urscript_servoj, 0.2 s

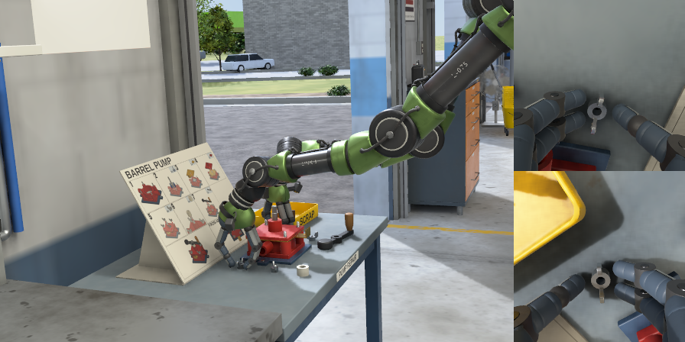R joints -3 21 70 -32 -65 -124, 646 -246 18, 1 0 -100, -70 72 -1, 26, tips 0 -22 146, 12 21 147, -12 21 146. L joints -20 38 41 -12 -40 -161, 709 7 17, 0 1 -100, 99 -14 0, 24, tips 0 21 145, 12 -21 147, -12 -20 147. Torso joints 731. Camera 406 1560 546, 16 -97 -19, -99 -15 -6
servoj([-0.0516, 0.3674, 1.2150, -0.5650, -1.1346, -2.1652]) # right
rq_move(202) # right
set_thumb([0.000, -0.022, 0.146]) # right
set_index([0.012, 0.021, 0.147]) # right
set_middle([-0.012, 0.021, 0.146]) # right
servoj([-0.3520, 0.6715, 0.7115, -0.2171, -0.7047, -2.8160]) # left
rq_move(206) # left
set_thumb([0.000, 0.021, 0.145]) # left
set_index([0.012, -0.021, 0.147]) # left
set_middle([-0.012, -0.020, 0.147]) # left
set_torso([0.731])

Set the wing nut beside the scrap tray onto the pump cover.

rq_move(205) # right
set_thumb([0.000, -0.020, 0.146]) # right
set_index([0.012, 0.019, 0.146]) # right
set_middle([-0.012, 0.020, 0.147]) # right
rq_move(201) # left
set_thumb([0.000, 0.022, 0.145]) # left
set_index([0.012, -0.022, 0.147]) # left
set_middle([-0.012, -0.022, 0.147]) # left
